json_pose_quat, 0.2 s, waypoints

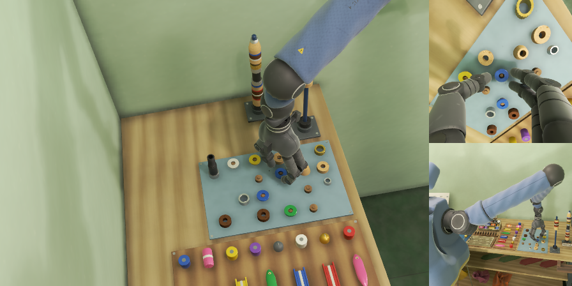R 605 -581 37, -1 1 -100, -69 73 1, 37, tips 0 -30 177, 15 29 178, -15 29 178. Base. Camera 696 201 1220, 5 -60 -80, -99 6 -11
{"arm": {"position": [0.605, -0.581, 0.037], "rotation": [0.004, 0.369, -0.930, -0.006], "gripper": 0.037, "thumb": [0.000, -0.030, 0.177], "index": [0.015, 0.029, 0.178], "middle": [-0.015, 0.029, 0.178]}, "base": [0.000, 0.000, 0.000]}

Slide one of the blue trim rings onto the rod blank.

{"arm": {"position": [0.604, -0.580, 0.020], "rotation": [0.003, 0.369, -0.930, -0.006], "gripper": 0.036, "thumb": [0.000, -0.030, 0.176]}}
